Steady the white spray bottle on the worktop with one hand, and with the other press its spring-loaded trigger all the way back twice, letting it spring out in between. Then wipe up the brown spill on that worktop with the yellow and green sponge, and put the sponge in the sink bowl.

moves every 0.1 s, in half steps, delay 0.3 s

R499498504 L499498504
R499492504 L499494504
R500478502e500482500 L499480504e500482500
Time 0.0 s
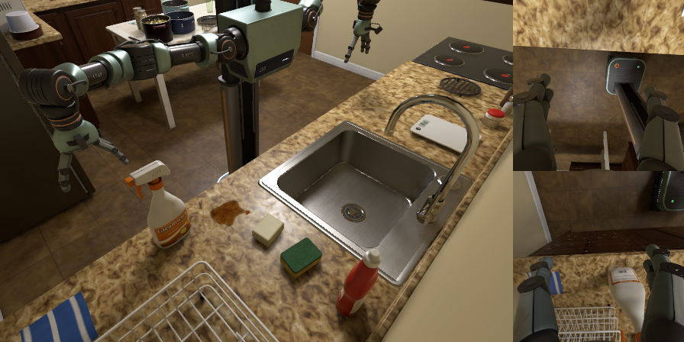C544 R395627382500600500572500569126t500425646i512574647m488574647e411588458 L609629569500600500428500431126t500575645i512426647m488426647e596554646

R500460502e500464500 L500462502e502464500
R500446502e500448500 L502448502e500448500
R499442504e504440501 L499444504e492442498
R499442504e504442501 L499446504e492444498
R499448504e502448500 L500450502e496450499
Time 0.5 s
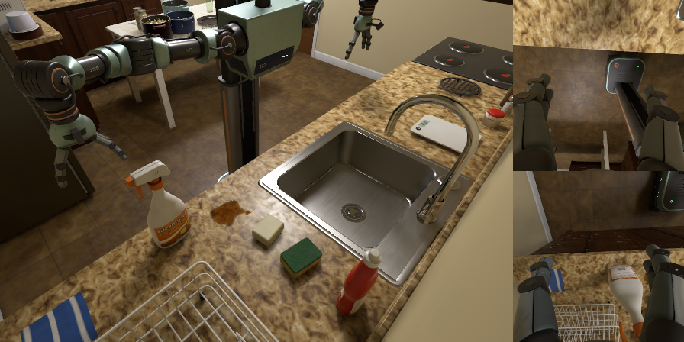C544 R395622382500600500572500569126t500425646i512574647m488574647e411584458 L609623569500600500428500431126t500575645i512426647m488426647e596550646

R500460502e498464500 L500462502e508464502
R502476502e496484499 L502478502e514482503
hold
hold
hold
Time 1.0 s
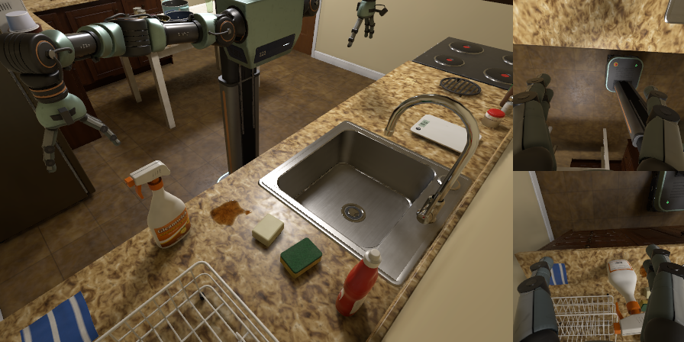C544 R395610382500600500572500569126t500425646i512574647m488574647e411570458 L609611569500600500428500431126t500575645i512426647m488426647e595537646

hold
R511486498495500493500t500501500i500499500m500499500
R527476490489498485500t500510500i500490500m500490500 L499498504
R550462478479496473500t500512500i500488500m500488500
R570454471473492463500t500511499i500489499m500489499
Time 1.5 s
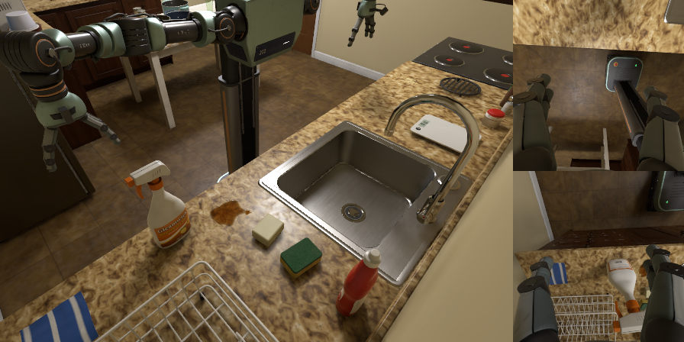C544 R395609382500600500572500569126t500425646i512574647m488574647e411570458 L609611569500600500428500431126t500575645i512426647m488426647e597537646

R582448463468490460500t500508499i500490499m500490499
R585450458468488460500t500506500i500489500m500489500
R588454454466486462500t500506500i500495500m500495500
R588460454467486464500t500506500i500495500m500495500
R592464453467484466500t500503500i500499500m500499500
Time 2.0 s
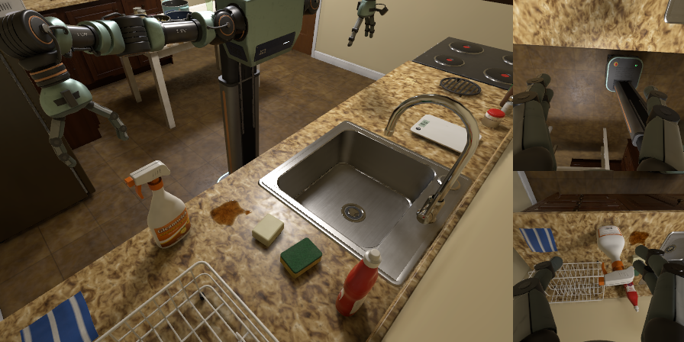C544 R411599374527594481567496574100t500440645i512557646m488557646e410570459 L609611569500600500428500431126t500575645i512426647m488426647e596537646

R595466452466484468500t500503501i500492500m500492500
R596470454464486469500t500499500i500498500m500498500e514540483
R596474456465486472500t500504500i500497500m500497500e514546483
R598476454463488471500t500516499i500490500m500490500e512528484
R598478456465490474500t500502500i500502500m500502500e510522492
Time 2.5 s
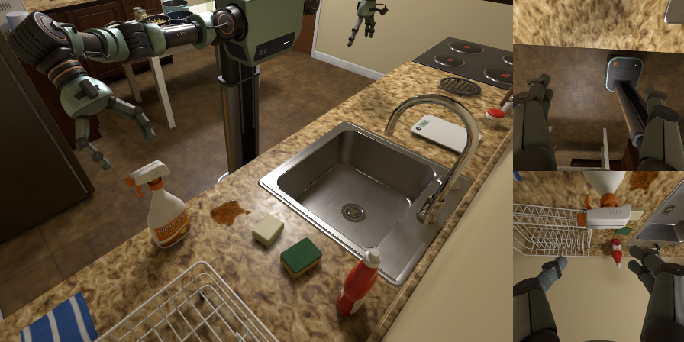C544 R436590361557573462556500583085t500446646i512549647m488549647e410575458 L609611569500600500428500431126t500575645i512426647m488426647e596537646

R599482461465492474500i500504500m500504500
R604482464463494473500
R606486464461496473500
R610488467461500475500
R608490473461504473500
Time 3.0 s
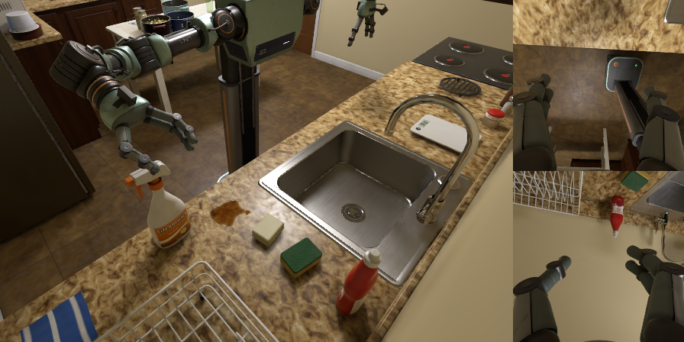C544 R462584350575544450549514586081t500450646i512548647m488548647e414584454 L609611569500600500428500431126t500575645i512426647m488426647e596537646

R612492478459510470500
R606498483458516470500
R603502490458524468500
R586508499462530469500
R564512506470536471500
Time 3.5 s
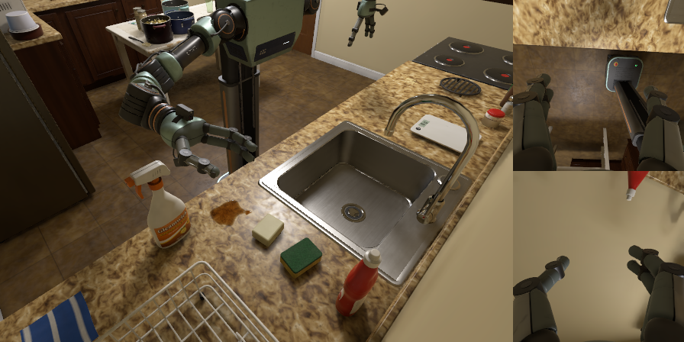C544 R490581342579506439557530577084t500449646i512550647m488550647e421599451 L609611569500600500428500431126t500575645i512426647m488426647e596537646

R540516515477540474500
R522520521483544476500
R502526527487548477500
R487536530495552478500
R469546538501556478500
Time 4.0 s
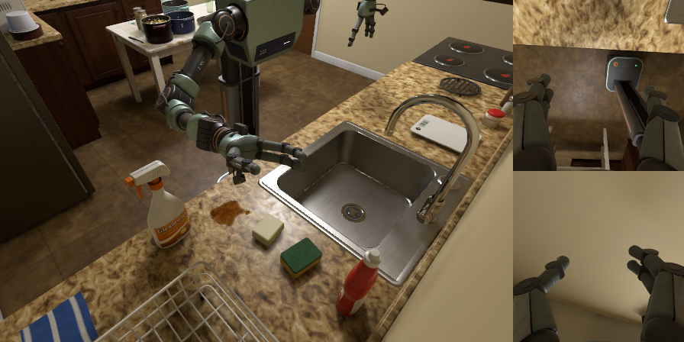C544 R507584342556469423583531547084t500449646i512550647m488550647e433620452 L609611569500600500428500431126t500575645i512426647m488426647e596537646

R453556547507560479500
R439562554513560480500
R432564557518560482500
R430562558520556484500
R430560558522552484500
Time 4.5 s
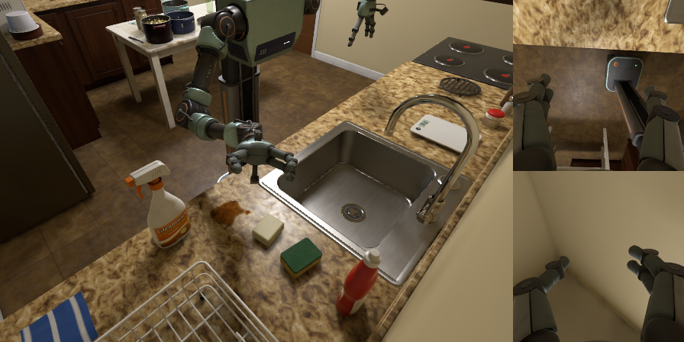C544 R500596350508463407599514503084t500449646i512550647m488550647e443637460 L609611569500600500428500431126t500575645i512426647m488426647e596537646

R427560560522548484500
R427556562524546485500
R425550561524546483500
R421546562523548480500
R416530555519548480500
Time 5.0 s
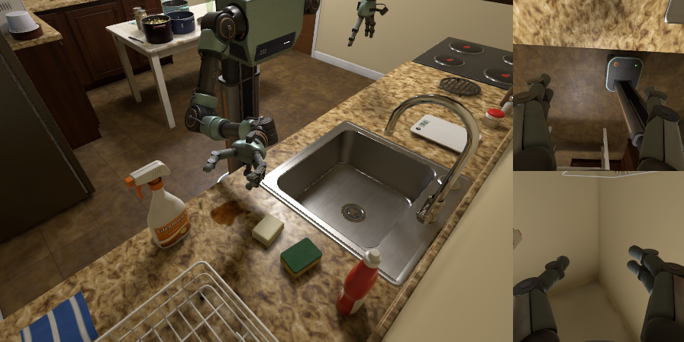C544 R481612365461483409592505460084t500449646i512550647m488550647e448646469 L609611569500600500428500431126t500575645i512426647m488426647e596537646

R413514548515546479500
R425496532508538481500
R446488514503526486500
R470488504
R489492502498504498500
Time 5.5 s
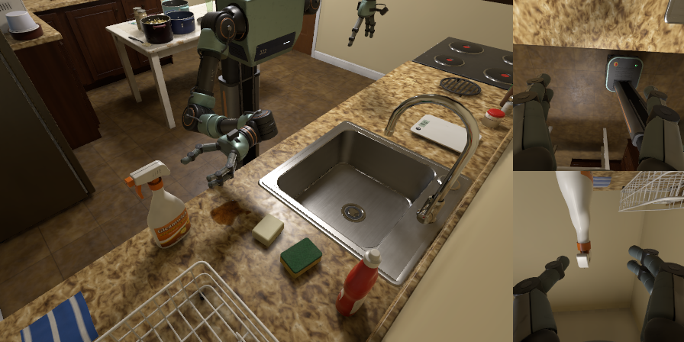C544 R461622380429507430570501428084t500449646i512550647m488550647e446645469 L609611569500600500428500431126t500575645i512426647m488426647e596537646

R498496502498502500500
hold
hold
hold
hold
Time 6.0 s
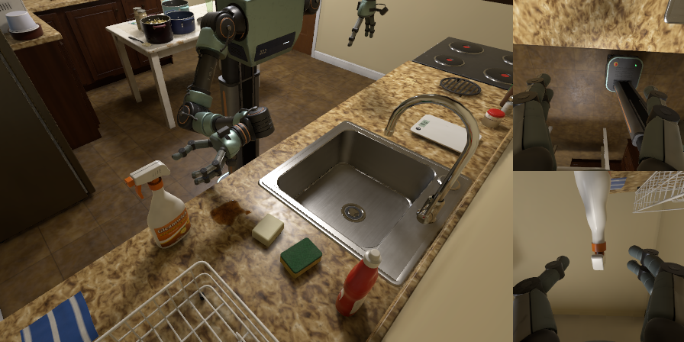C544 R456621381423510437564498423084t500449646i512550647m488550647e443642466 L609611569500600500428500431126t500575645i512426647m488426647e596537646

R497498503
R497496503
hold
hold
hold
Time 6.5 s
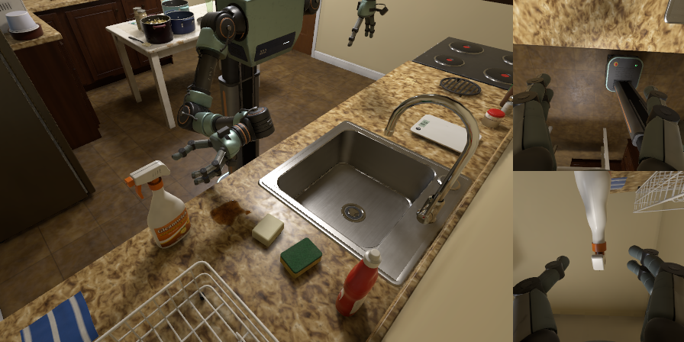C544 R455621381423510437564498423084t500449646i512550647m488550647e443642466 L609611569500600500428500431126t500575645i512426647m488426647e596537646

R487498493t500507500i500492500m500492500
R475500482i500489500m500489500
R456500468500502500500i500495500m500495500
R444500457t500506500i500493500m500493500
R442500456500502498500t500507500
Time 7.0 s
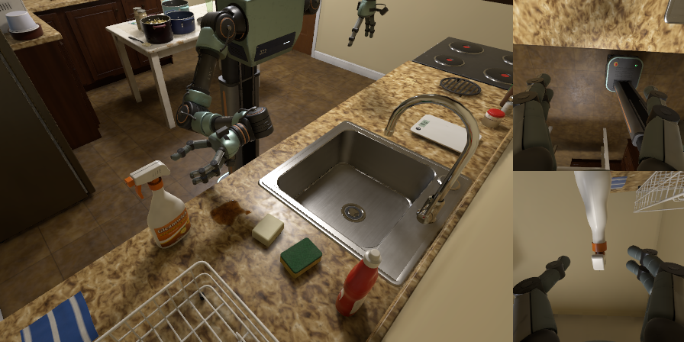C544 R454620380423510437564498423077t500452646i512546647m488546647e442641465 L609611569500600500428500431126t500575645i512426647m488426647e596537646

R449500462t500507500i500495500m500495500
R464500476i500495500m500495500
R477498485t500505500i500495500m500495500
R489498493t500507498i500495499m500495499
Rt500502500i500498500m500498500
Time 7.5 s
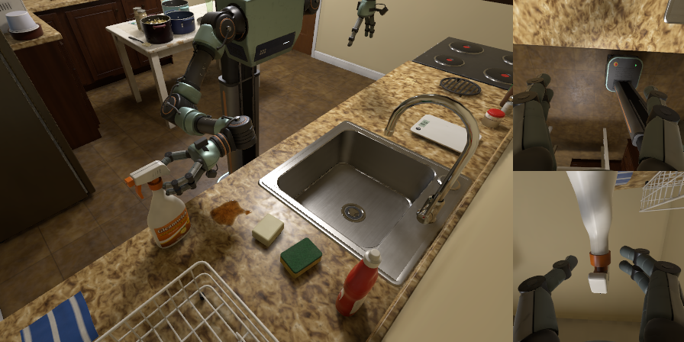C544 R441621369422511438562498422058t500462646i512537647m488537647e432632461 L609611569500600500428500431126t500575645i512426647m488426647e596537646

hold
Rt500503500i500497500m500497500
Rt500512500i500488500m500488500
Rt500512500i500488500m500488500
Rt500512500i500488500m500488500
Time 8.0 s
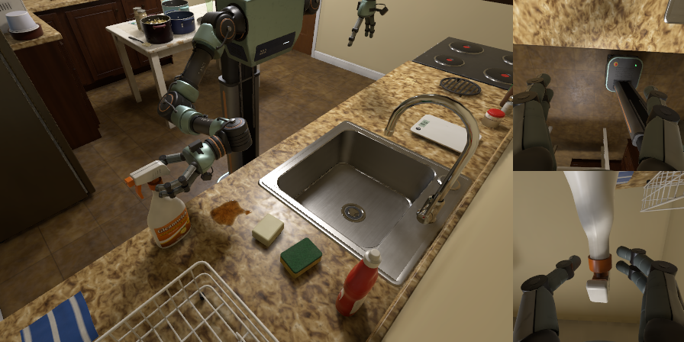C544 R440621368422511438562498422050t500466646i512533647m488533647e430630460 L609611569500600500428500431126t500575645i512426647m488426647e596537646

Rt500502499i500499499m500499499
Rt500510495i500493497m500492497
Rt500521490i500486494m500484494
Rt500526488i500481493m500479492
R499494504t500524489
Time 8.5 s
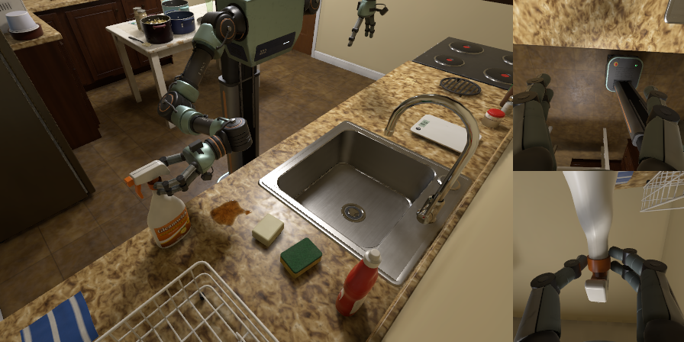C544 R440621368423511438563498422029t500477646i512523646m488524647e430630460 L609611569500600500428500431126t500575645i512426647m488426647e596537646

R499484504t500525489i500480493m500477492
R500472502
R500462502
R501460506
R500468508
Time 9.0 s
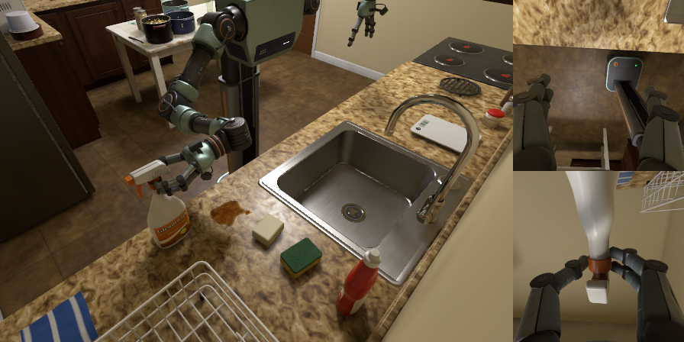C544 R439621368423511438563499422025t500480644i512521646m488523646e430629460 L609611569500600500428500431126t500575645i512426647m488426647e596537646

hold
hold
hold
hold
hold
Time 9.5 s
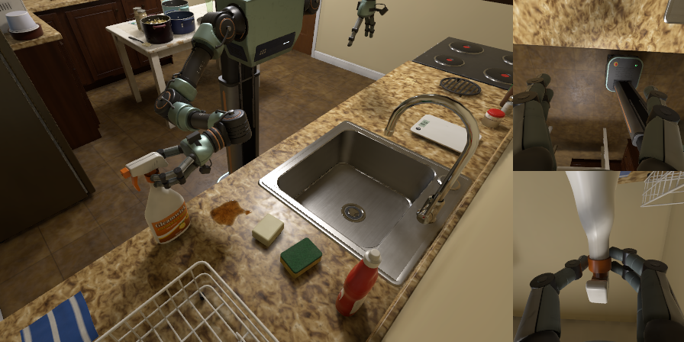C544 R439615368423511438562498422025t500480644i512521646m488523646e429626458 L609611569500600500428500431126t500575645i512426647m488426647e596537646

R501492506
R503490507
R503490507
hold
hold
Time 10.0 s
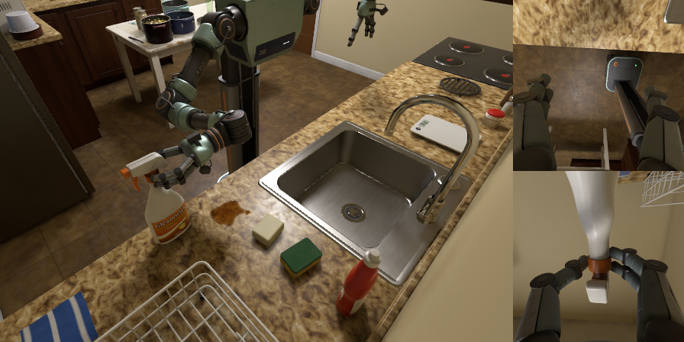C544 R439615368423511438562498422025t500480644i512521646m488523646e429626458 L609611569500600500428500431126t500575645i512426647m488426647e596537646

R512490509498496502500
R528488510497488503500
R554484516495476505500
R579478522493464505500
R597478526495456505500
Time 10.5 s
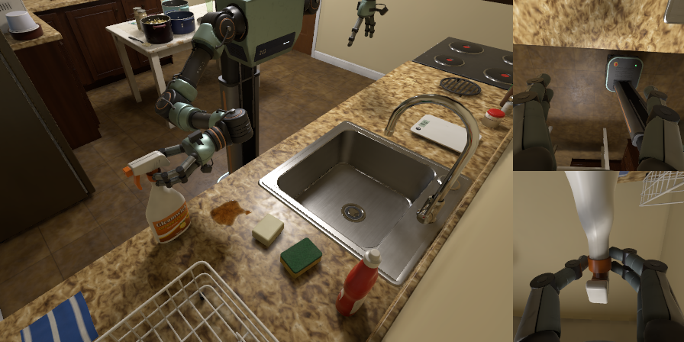C544 R441614368424510436564498423025t500480644i512521646m488523646e430627459 L609611568500600500428500431126t500575645i512426647m488426647e596537646

R605478527497452503500
R606480528500450502500
R608482530502448502500
R606482532502450502500
R605484534504450501500
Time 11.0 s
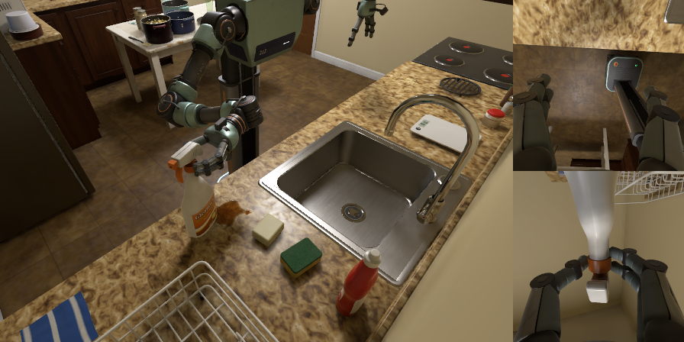C544 R464611372450505414586499450025t500480644i512521646m488523646e429631462 L609611569500600500428500431126t500575645i512426647m488426647e596537646

R604482538504450501500
R603482542504452501500
R601482545504452501500
R602482549504450501500
R595482554503450503500
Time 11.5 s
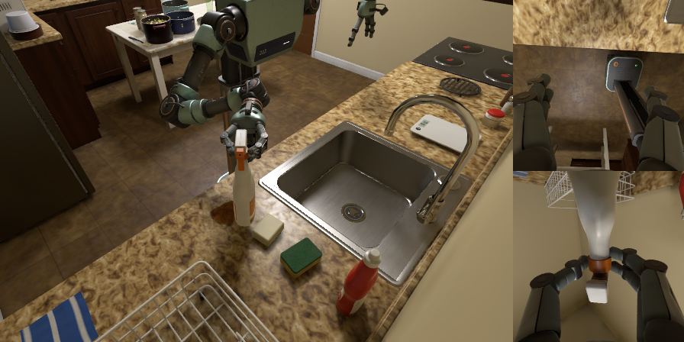C544 R492608380491508401600501491025t500480644i512521646m488523646e429634465 L609611569500600500428500431126t500575645i512426647m488426647e596537646

R594482558504452501500 L497500503
R591480561502452500500 L493504496495498505500
R588480567500452500500 L488510489491494512500
R584480572500450500500 L482516478485492521500
R581480576500452498500 L478522470482488527500
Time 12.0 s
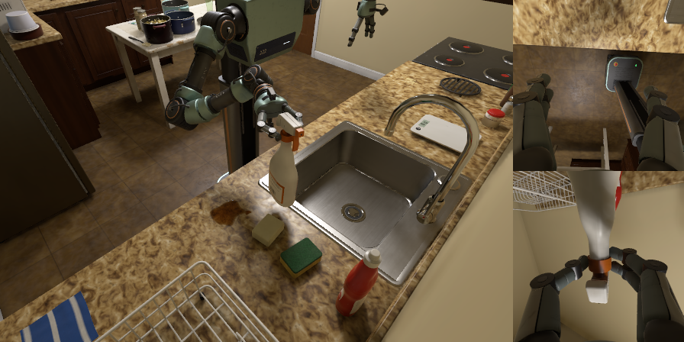C544 R518605393532512406595502533025t500480644i512521646m488523646e433638467 L609611569500600500428500431126t500575645i512426647m488426647e596537646

R577480579500452498500 L473528463478486532500
R572480582500450498500 L472532461480484536500
R569480587500450498500 L470534459479482538500
R562482588501450496500 L468534458479482538500e546656498
R553488586501452496500 L468530452477484538500e527614498
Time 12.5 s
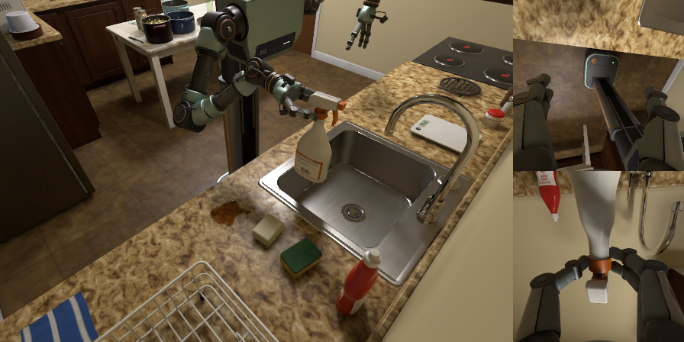C544 R540601411568512427573501568025t500480644i512521646m488523646e439642468 L603617560479596485437474426126t500575645i512426647m488426647e605551648

R547492584500454498500 L466524449475486538500e514572493
R536494580502458498500 L464514449476488536500e507594495
R527498570502462498500t500524490m500477491 L462506449474490533500e502652480
R522502564502466500500 L462500449475490531500
R522506566502464500500 L463502447477490532500
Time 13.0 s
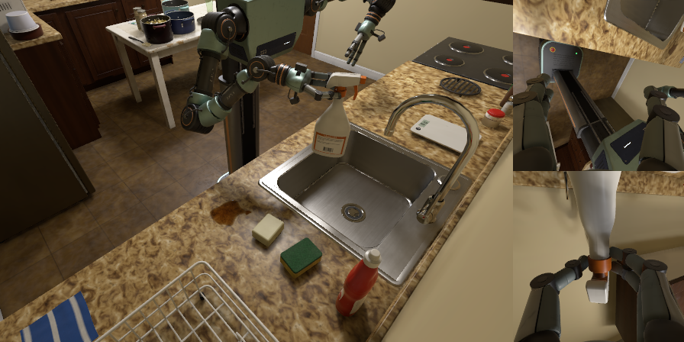C544 R555599433591510461540500592025t500480644i512521646m488523646e444646470 L595624547452579463462443427126t500575645i512426647m488426647e614579648

R521512581502456500500 L462514449480488534500
R518520594504448501500 L460526448481488539500
R509528605503444503500 L460534450481486541500
R499530606502444500500 L461534452483488539500
R489534606500442498500 L460532458487490530500
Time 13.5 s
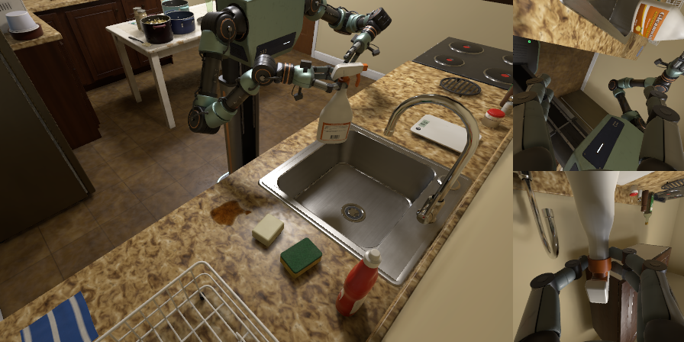C544 R562601452599511494506499600025t500479644i512521646m488523646e449650473 L586626532436553444490422439126t500575645i512426647m488426647e610617640

R479536602501442496500 L460526460492494519500
R469534592499446494500 L460522467496496509500
R468538581499452494500 L462518469499498506500
R473538556499466496500 L465512472
R483538531500480498500 L469508475
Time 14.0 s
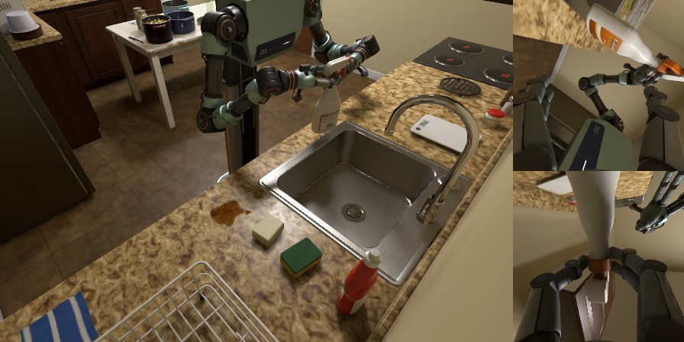C544 R561610479590510541459498591025t500479644i512520646m488522646e455656483 L576634520430527434516416448126t500575645i512426647m488426647e589648627

R491532512 L472504477
R497522505 L477502483
R497510503 L488500491500500500500
hold
hold
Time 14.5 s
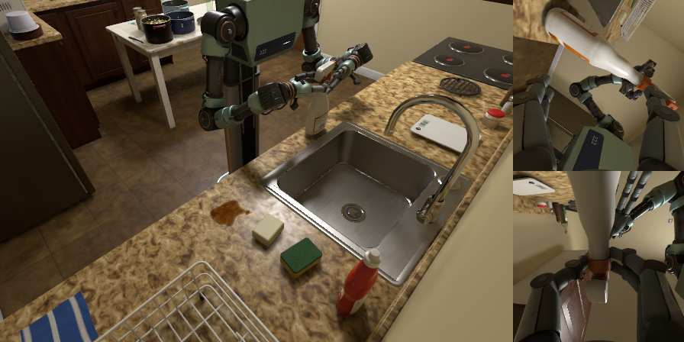C544 R556620489580507559440500580025t500479645i512520646m488522646e455659492 L568637513430526433518416449126t500575645i512426647m488426647e572660612

hold
hold
hold
R498498500 L495496503
R496500499
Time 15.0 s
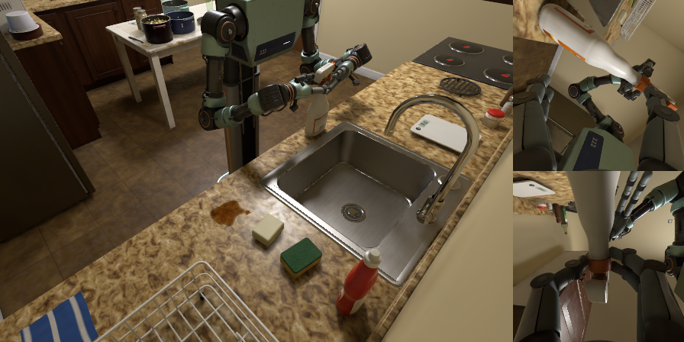C544 R556621490580508559440500580025t500479645i512520646m488522646e455660494 L568637512430526433518416449126t500575645i512426647m488426647e569661609

R496500499
hold
hold
L489498493
L479498485
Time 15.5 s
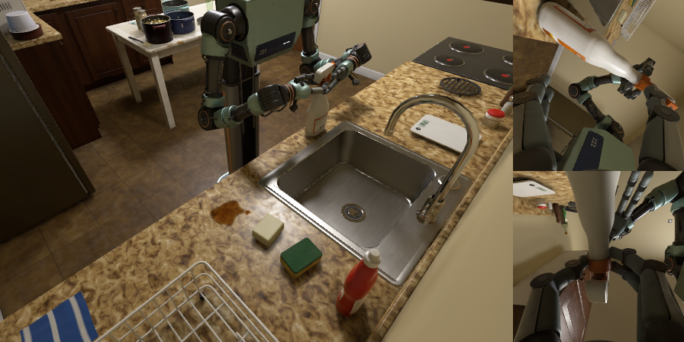C544 R556621489580508559440500580025t500479645i512520646m488522646e454659493 L567637513430526433518416449126t500575645i512426647m488426647e569661609

L470498477
L467498474500498500500
L466498476
L470496479
Rt500526488m500479493 L480496487
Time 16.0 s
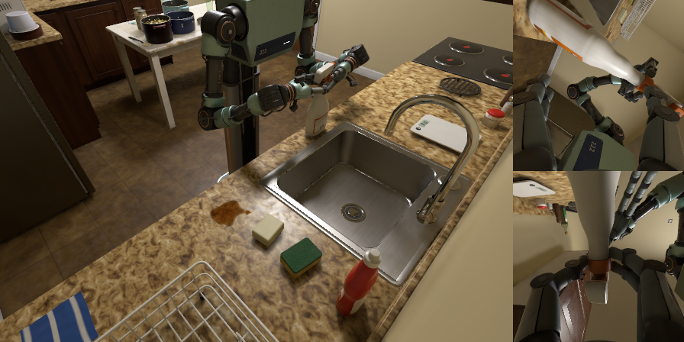C544 R556621489580508559440500580025t500479644i512520645m488522646e454659493 L564637509430525433519416449126t500575645i512426647m488426647e563663603

hold
hold
L493498494t500498501
L493498494
L498498500
